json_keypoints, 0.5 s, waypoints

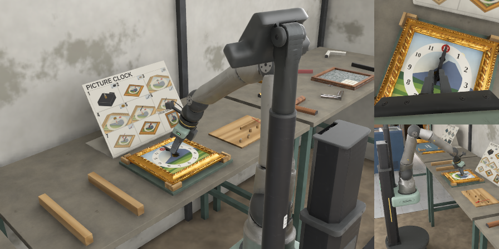R 516 -85 61, 41 16 -90, 36 -93 0, 11. Base. Camera -457 782 764, 65 -63 -42, -70 -71 -3
{"arm": {"points": [467.5, -103.8, 169.0, 510.7, -70.7, 61.0, 521.9, -99.8, 61.0]}, "base": [0.0, 0.0, 0.000]}

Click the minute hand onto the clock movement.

{"arm": {"points": [467.6, -103.9, 159.1, 512.6, -75.8, 51.0, 519.9, -94.6, 51.0]}, "base": [0.0, 0.6, 0.000]}
